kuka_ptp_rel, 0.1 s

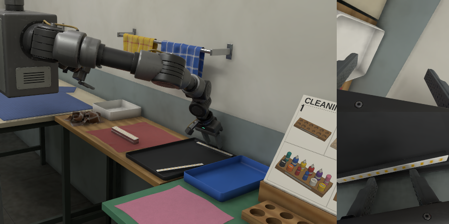R joints 79 40 -105 67 -38 -10 109, 711 -383 40, 50 5 -86, -10 99 0, 54. L joints 93 61 -121 132 -21 -70 47, 553 347 197, 86 10 -50, 46 23 85, 110. Torso joints 744. Base. Camera -409 -1453 598, 61 75 -27, 78 -62 5

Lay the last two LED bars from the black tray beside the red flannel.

R: PTP_REL {A1 -0.10, A2 -0.19, A3 0.02, A4 -0.45, A5 0.08, A6 0.19, A7 -0.15}
